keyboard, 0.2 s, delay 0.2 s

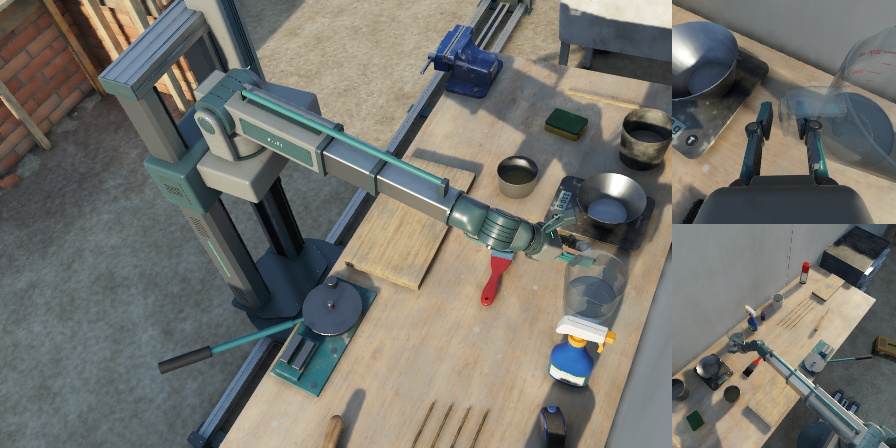R 328 1206 767, 82 57 0, 3 -4 -100, 30. Camera 2161, -15 78 60, 98 18 0

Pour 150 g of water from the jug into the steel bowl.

> x30
